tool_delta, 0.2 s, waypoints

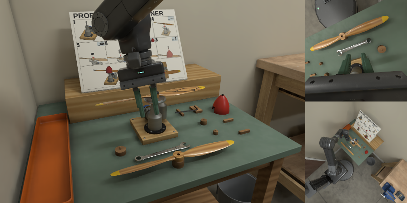R -13 260 504, 17 97 -14, -98 16 -9, 26. Base. Camera 396, -1 42 91, 100 1 0

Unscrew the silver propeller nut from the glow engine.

R485503468487501552500 B500500500
